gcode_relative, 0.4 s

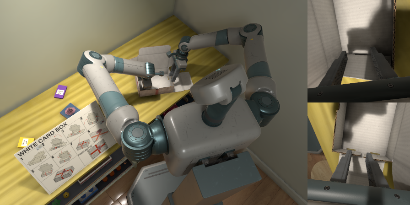R 592 -143 72, -11 19 -98, 99 -8 -13, 35. L 618 34 39, 34 -5 -94, -94 6 -34, 58. Base. Camera -229 350 1367, 45 -22 -86, -30 -95 8

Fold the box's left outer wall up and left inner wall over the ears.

T1 G91 G1 X-0.4 Y-0.4 Z0.2 A0.0 B0.0 C0.0 S39.2
T2 G91 G1 X0.6 Y15.3 Z-5.3 A3.5 B-0.4 C-0.2 S58.0
